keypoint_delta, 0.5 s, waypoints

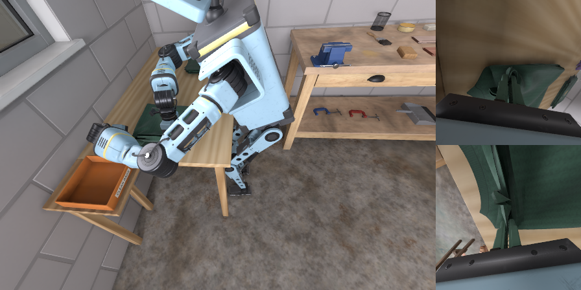R -259 640 576, -3 98 -18, 11 18 98, 4. L -477 644 589, 6 82 57, 9 -57 81, 5. Base. Camera 1481, -6 77 63, 100 8 0

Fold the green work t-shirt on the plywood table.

R500504498497496475503505526 L499503496503487518499511484 B500500500
